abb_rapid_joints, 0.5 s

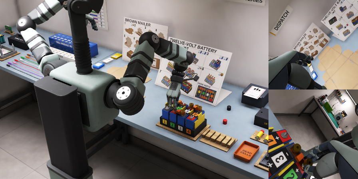R joints 123 -19 -29 86 -68 -67 -144, 419 -198 132, 0 0 -100, -98 -17 0, 14, tips 13 25 104, 20 51 105, 5 53 105, -9 37 47. L joints 170 60 50 103 84 -19 -53, 434 360 400, 0 0 -100, -100 0 0, 81, tips 13 10 103, 18 -89 104, 3 -89 105, -11 -90 102. Torso joints 741. Base. Camera -822 -1018 1087, 66 57 -50, 63 -78 -6
T_ROB_R: MoveAbsJ [122.7,-19.4,-28.8,86.2,-67.6,-67.4,-144.0], vmax, fine, tool0;
T_ROB_R: g_MoveTo 14.3;
T_ROB_R: Set_thumb [12.7,24.8,104.2];
T_ROB_R: Set_index [20.3,50.7,105.1];
T_ROB_R: Set_middle [5.4,52.7,104.7];
T_ROB_R: Set_ring [-9.1,36.5,47.1];
T_ROB_L: MoveAbsJ [170.0,60.0,50.3,103.2,84.4,-19.2,-53.0], vmax, fine, tool0;
T_ROB_L: g_MoveTo 80.6;
T_ROB_L: Set_thumb [12.6,10.3,103.3];
T_ROB_L: Set_index [17.7,-89.0,104.3];
T_ROB_L: Set_middle [3.4,-89.5,105.3];
T_ROB_L: Set_ring [-10.5,-90.1,102.1];
Set_torso [740.6];
Set_base [0.0,0.0,0.0];

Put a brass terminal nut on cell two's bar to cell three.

T_ROB_R: MoveAbsJ [122.3,-18.1,-27.9,86.0,-67.0,-67.2,-142.1], vmax, fine, tool0;
T_ROB_R: g_MoveTo 0.1;
T_ROB_R: Set_thumb [12.7,35.8,101.2];
T_ROB_R: Set_index [18.3,45.7,103.2];
T_ROB_R: Set_middle [5.4,46.7,101.7];
T_ROB_R: Set_ring [-9.1,36.6,47.1];
